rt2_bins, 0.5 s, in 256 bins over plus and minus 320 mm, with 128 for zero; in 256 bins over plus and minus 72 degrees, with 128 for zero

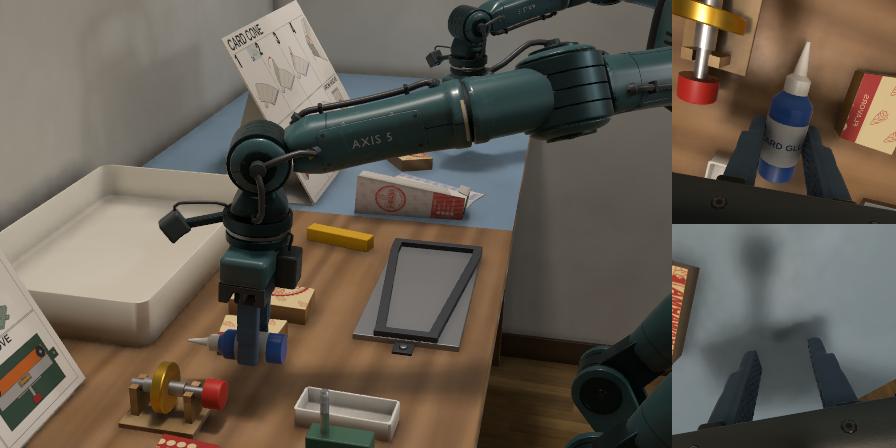R 461 -293 823, -1 -3 -100, -32 -95 4, 41. L 533 582 833, 6 1 -100, 12 -99 0, 31. Base. Camera 196 1377 1317, 27 -89 -37, -95 -30 1

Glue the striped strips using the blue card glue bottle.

0 128 128 128 128 128 128 159 128 128 141 128 128 128 189 128 128 128
